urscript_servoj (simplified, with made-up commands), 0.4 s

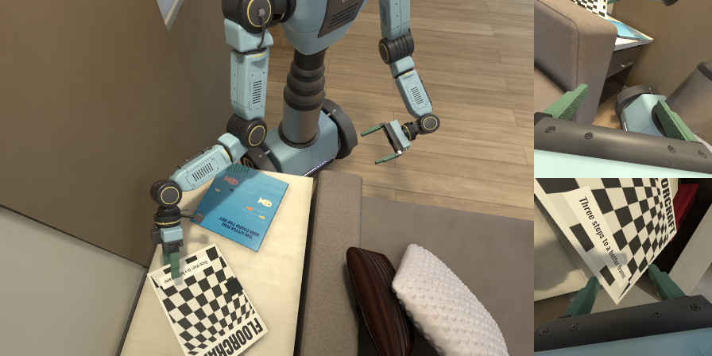R joints 18 12 79 84 27 -62 4, 314 -726 682, 67 -47 -57, 70 16 69, 80. L joints 15 12 -21 56 90 -90 73, 325 68 576, -30 -91 -29, -95 28 11, 110. Torso joints 179. Camera 585 -574 1505, -37 24 -90, 58 82 -2
right: servoj([0.3094, 0.2116, 1.3739, 1.4575, 0.4690, -1.0742, 0.0678])
right: rq_move(70)
left: servoj([0.2575, 0.2150, -0.3650, 0.9822, 1.5630, -1.5756, 1.2716])
left: rq_move(0)
set_torso([0.179])

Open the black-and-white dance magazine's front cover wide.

right: servoj([0.1405, 0.2879, 1.2062, 1.5758, 0.6228, -1.3421, -0.1903])
right: rq_move(91)
